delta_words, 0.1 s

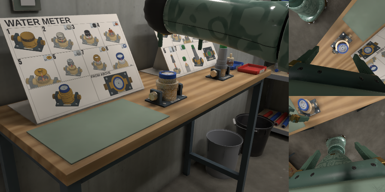R 338 1 788, 0 100 0, 75 0 67, 110. L 111 131 816, -1 100 1, -97 -1 24, 110. Base. Camera 319, 1 35 94, 100 -2 0

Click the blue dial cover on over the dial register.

R right 0 tipaway 0 L right 12 up 11 near 11 tipaway 0 B500500500
